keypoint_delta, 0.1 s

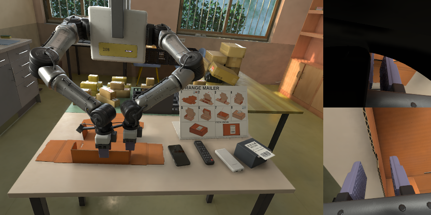R -187 558 651, 0 100 0, -6 0 100, 40. L -87 551 687, 0 100 -1, -5 1 100, 14. Base. Camera 1436, 4 45 89, 100 -9 0

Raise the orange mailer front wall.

R500521505498500532501500468 L500504500501500499501501508 B500500500
